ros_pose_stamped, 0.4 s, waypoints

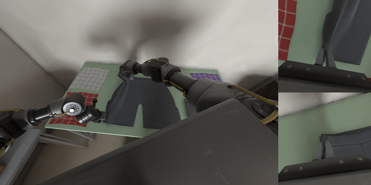R 730 -175 849, 57 -30 -77, -46 -89 0, 8. L 433 101 868, 28 -20 -94, -47 -88 4, 10. Base. Head -22 56. Camera 116 -26 1517, 52 -21 -83, -37 -93 0
right_pose: {position: {x: 0.7300, y: -0.1750, z: 0.8491}, orientation: {x: 0.913, y: -0.224, z: 0.331, w: 0.082}}
right_gripper: {position: 0.0081}
left_pose: {position: {x: 0.4334, y: 0.1015, z: 0.8680}, orientation: {x: 0.956, y: -0.234, z: 0.164, w: 0.063}}
left_gripper: {position: 0.0100}
base: {forward: 0.0000, left: 0.0000, turn_left: 0.000}
head: {pan: -0.383, tilt: 0.976}

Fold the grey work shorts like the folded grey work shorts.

right_pose: {position: {x: 0.7212, y: -0.1946, z: 0.8785}, orientation: {x: 0.914, y: -0.224, z: 0.332, w: 0.070}}
right_gripper: {position: 0.0042}
left_pose: {position: {x: 0.4225, y: 0.0769, z: 0.9170}, orientation: {x: 0.955, y: -0.237, z: 0.154, w: 0.089}}
left_gripper: {position: 0.0057}
